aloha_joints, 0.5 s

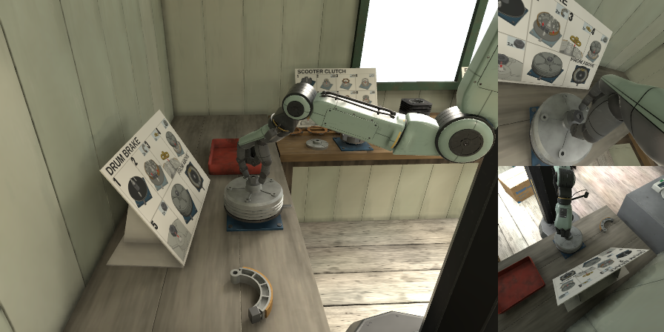R joints 36 3 100 -13 -68 22, 486 -328 135, 0 1 -100, 55 -84 0, 21, tips 19 28 149, 20 84 150, 8 53 90, -14 49 79. Torso joints 796. Camera 729 441 575, -25 -85 -45, -96 29 0
[0.634, 0.055, 1.741, -0.225, -1.194, 0.378, 0.18, 0.019, 0.028, 0.149, 0.020, 0.084, 0.150, 0.008, 0.053, 0.090, -0.014, 0.049, 0.079, 0.796]

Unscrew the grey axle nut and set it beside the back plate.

[0.478, 0.164, 1.603, -0.583, -1.491, 1.123, 0.18, 0.019, 0.028, 0.149, 0.020, 0.084, 0.150, 0.008, 0.053, 0.089, -0.014, 0.049, 0.079, 0.796]
